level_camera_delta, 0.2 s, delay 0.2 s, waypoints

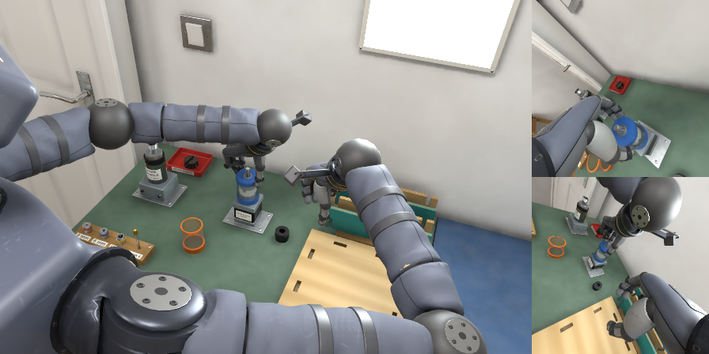R 113 651 688, 0 100 0, -25 0 97, 50, tips 15 14 124, 24 79 125, 6 79 125, -10 41 66, -21 39 60. L -30 702 855, 0 100 1, 63 0 -78, 54, tips 15 -12 125, 24 -80 125, 6 -81 125, -10 -40 66, -21 -39 60. Base. Camera 849, 1 64 77, 100 -2 0

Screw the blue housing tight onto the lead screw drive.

R499499501500500500501t500500500i500500500m500500500r500500500l500500500 L498500499499496500480t502477496i499512498m500511497r500500498l500500498 B500500500
